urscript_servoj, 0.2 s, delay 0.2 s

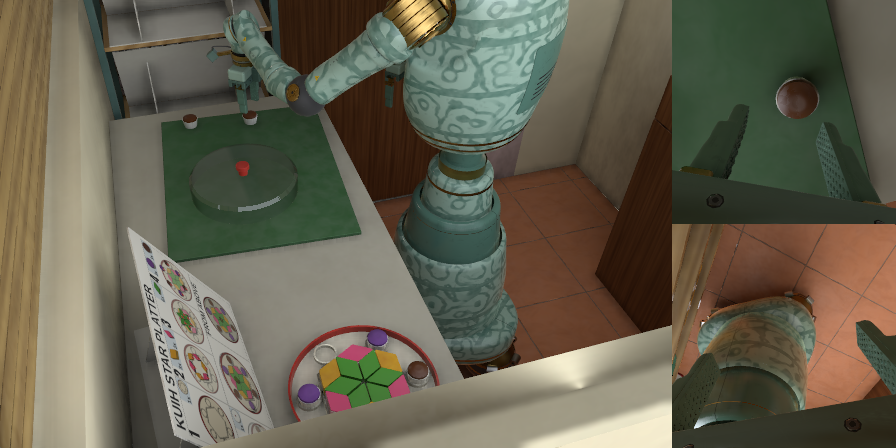R joints 32 44 -70 119 71 -103 101, 294 -176 -8, 0 1 -100, 0 -100 -1, 110. L joints 46 16 -30 74 79 -131 85, 537 213 80, 0 0 -100, 23 -97 0, 56. Torso joints 377. Base. Camera -511 1353 1034, 41 -61 -67, -83 -56 0
servoj([0.5549, 0.7606, -1.2262, 2.0704, 1.2466, -1.8009, 1.7607]) # right
rq_move(0) # right
servoj([0.7967, 0.2811, -0.5244, 1.2999, 1.3855, -2.2892, 1.4759]) # left
rq_move(126) # left
set_torso([0.377])
set_base([0.000, 0.000, 0.0000])

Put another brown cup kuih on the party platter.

servoj([0.7966, 0.2815, -0.5241, 1.2988, 1.3850, -2.2876, 1.4741]) # left
set_base([0.010, -0.009, 0.0000])
